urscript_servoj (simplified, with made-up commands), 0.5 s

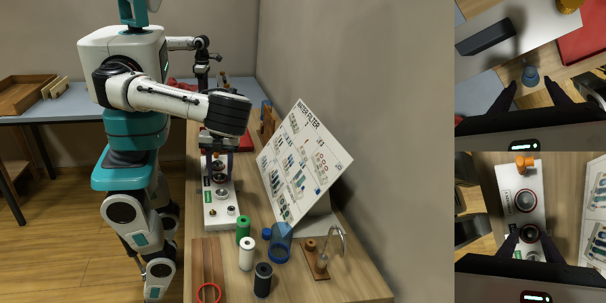R joints 90 37 -114 128 -105 71 18, 309 -127 51, 0 1 -100, 97 -24 0, 56. L joints 120 108 -120 130 -98 94 10, 267 437 131, 0 0 -100, -23 -97 0, 76. Torso joints 393. Base. Camera 260 -941 648, 8 85 -52, 100 -9 0
right: servoj([1.5754, 0.6386, -1.9904, 2.2379, -1.8372, 1.2389, 0.3121])
right: rq_move(143)
left: servoj([2.0938, 1.8912, -2.1017, 2.2734, -1.7143, 1.6460, 0.1821])
left: rq_move(104)
set_torso([0.393])
set_base([0.000, 0.000, 0.0000])

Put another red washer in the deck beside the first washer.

right: servoj([1.5563, 0.6345, -2.0009, 2.2261, -1.8607, 1.2285, 0.3134])
right: rq_move(115)
set_base([0.000, 0.000, 0.0002])
